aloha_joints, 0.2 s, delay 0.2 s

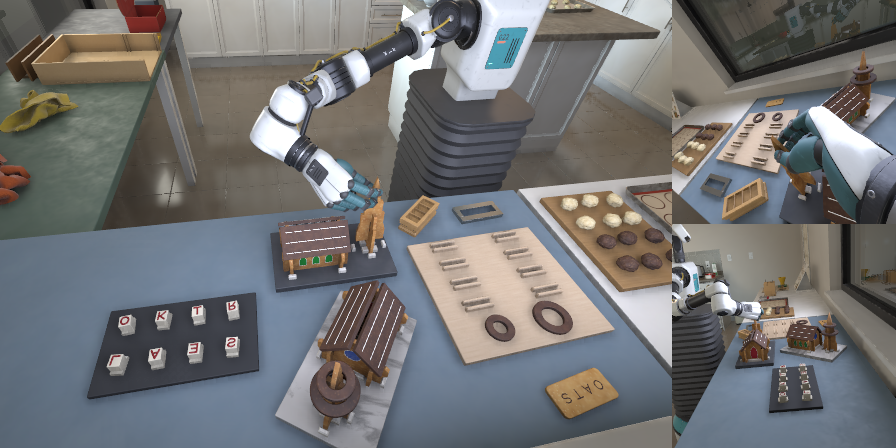R joints 33 67 67 120 -82 3, 484 -478 179, -3 86 -51, 100 4 2, 2, tips 15 38 124, 21 56 124, 3 55 123, -10 40 66, -22 39 59. Torso joints 304. Base. Camera 998 -679 624, -69 17 -70, 20 98 4
[0.570, 1.163, 1.171, 2.088, -1.436, 0.050, 0.03, 0.015, 0.038, 0.124, 0.021, 0.056, 0.124, 0.003, 0.055, 0.123, -0.010, 0.040, 0.066, -0.022, 0.039, 0.059, 0.304, 0.000, 0.000, 0.000]

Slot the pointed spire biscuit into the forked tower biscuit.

[0.553, 1.155, 1.164, 2.088, -1.428, 0.029, 0.00, 0.015, 0.049, 0.120, 0.021, 0.051, 0.122, 0.004, 0.050, 0.121, -0.010, 0.040, 0.066, -0.021, 0.039, 0.059, 0.304, 0.000, 0.000, 0.000]
